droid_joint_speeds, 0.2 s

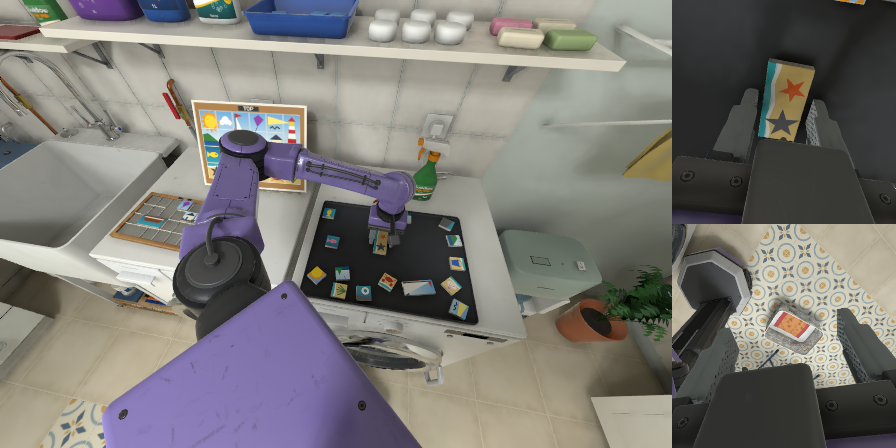R joints 151 -6 -92 82 77 -130 -37, 258 -561 464, 0 0 -100, 0 -100 0, 94. L joints 86 66 80 114 -69 -94 115, 452 270 22, 0 0 -100, 62 -79 0, 48. Torso joints 750. Base. Head 50 52. Camera 98 57 608, 39 47 -79, 77 -64 0

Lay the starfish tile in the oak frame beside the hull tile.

[0.00, 0.00, 0.00, 0.00, 0.00, 0.00, 0.00, 0.00, 0.00, 0.00, 0.00, -0.01, 0.00, 0.00, 0.00, 1.00, 0.000, 0.000, 0.000, 0.00, 0.00, 0.00]
